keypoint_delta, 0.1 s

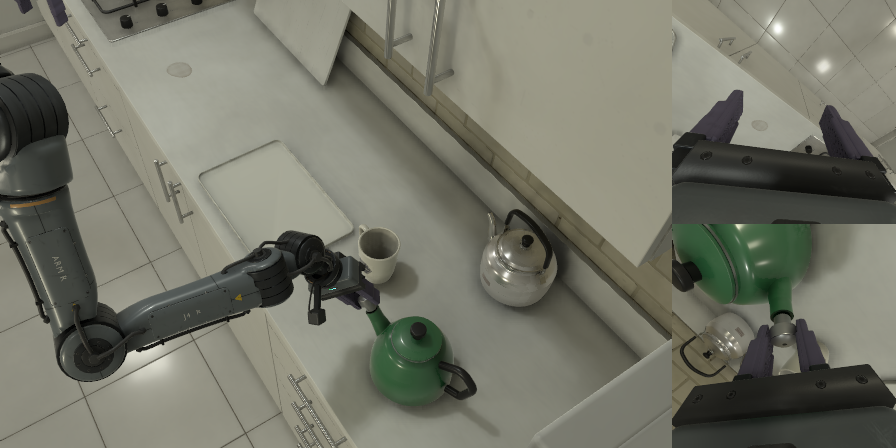R 52 1085 677, 57 82 7, -82 56 8, 30. L -652 854 1276, 0 100 0, -88 0 47, 94. Base. Camera 1215, 0 78 62, 100 0 0

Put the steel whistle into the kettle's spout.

R502504498476517502526483497
